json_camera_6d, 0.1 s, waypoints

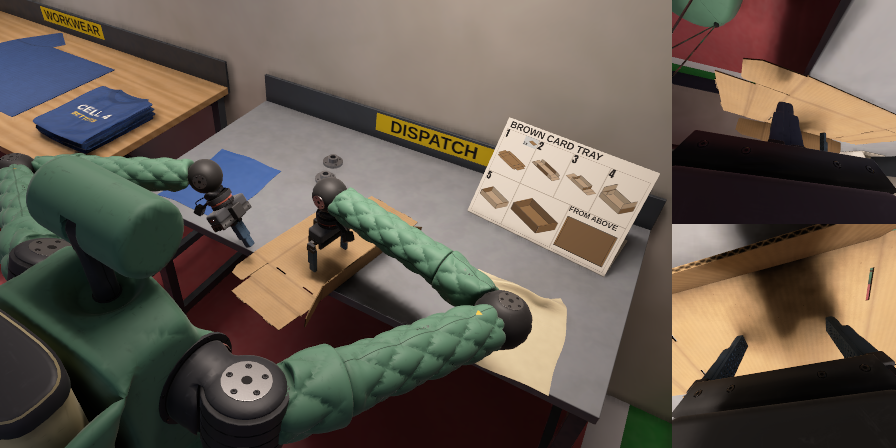R -19 86 1467, -2 75 66, -68 47 -56, 110. L -234 49 1447, 48 82 32, 52 -55 65, 0. Base. Camera 1054, 2 -76 -65
{"right": {"position": [-0.019, 0.086, 1.467], "rotation": [0.730, 0.459, -0.506, -0.683, 0.469, -0.560], "gripper": 0.110}, "left": {"position": [-0.234, 0.049, 1.447], "rotation": [-0.711, 0.150, 0.687, 0.515, -0.554, 0.654], "gripper": 0.000}, "base": [0.000, 0.000, 0.000]}

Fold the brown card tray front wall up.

{"right": {"position": [-0.019, 0.101, 1.479], "rotation": [0.742, 0.445, -0.501, -0.670, 0.477, -0.568], "gripper": 0.110}, "left": {"position": [-0.235, 0.049, 1.448], "rotation": [-0.718, 0.137, 0.682, 0.516, -0.553, 0.654], "gripper": 0.000}, "base": [0.000, 0.000, 0.000]}
